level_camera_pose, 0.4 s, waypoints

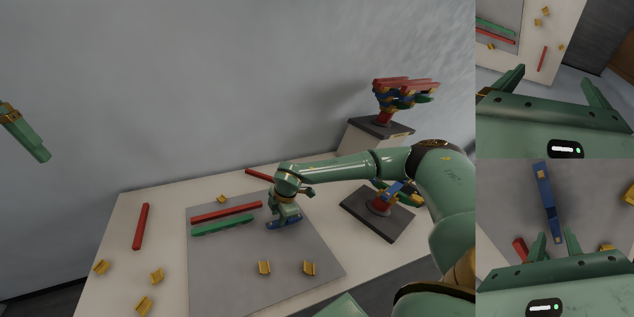R 148 529 327, 1 100 0, 28 -1 -96, 36. L -389 160 193, 0 100 0, -92 0 -39, 110. Base. Head -23 38. Camera 600, 0 62 79, 100 0 0
R537632332501600500528499404036 L403540298500600500408500461110 B500500500 E500500

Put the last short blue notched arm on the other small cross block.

R537642332501600500527499404036
